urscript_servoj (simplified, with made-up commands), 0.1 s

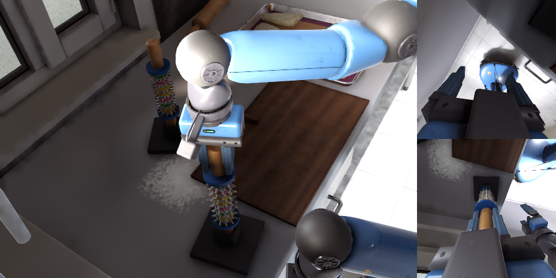R joints -29 65 42 0 -107 121, 656 102 266, 0 0 -100, -100 4 0, 28. L joints 6 11 104 0 -115 -6, 488 257 82, 0 0 -100, 0 -100 0, 94. Torso joints 789. Base. Camera 550 561 818, 17 -67 -72, -98 -14 -10
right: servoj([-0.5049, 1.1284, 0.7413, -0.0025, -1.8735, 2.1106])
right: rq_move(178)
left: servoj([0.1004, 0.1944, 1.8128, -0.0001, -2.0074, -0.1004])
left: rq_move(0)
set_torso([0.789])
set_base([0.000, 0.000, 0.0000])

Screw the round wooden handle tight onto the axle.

right: servoj([-0.5036, 1.1319, 0.7325, -0.0001, -1.8690, 2.5865])
right: rq_move(254)
set_base([0.000, 0.000, -0.0001])
